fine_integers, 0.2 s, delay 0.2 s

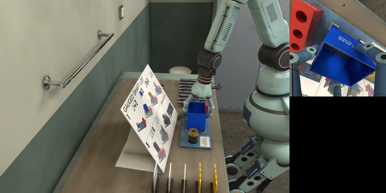R 311 143 101, 14 0 -99, -1 100 0, 84, tips 0 -49 146, 45 25 146, -45 24 146. Base. Camera 351 1222 750, 16 -87 -47, -99 -16 -3
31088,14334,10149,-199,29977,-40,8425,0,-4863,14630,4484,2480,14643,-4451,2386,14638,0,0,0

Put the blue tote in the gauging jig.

31034,14351,9375,-195,29963,-14,6928,0,-2883,14301,961,964,13644,-939,951,13730,-17,18,-2
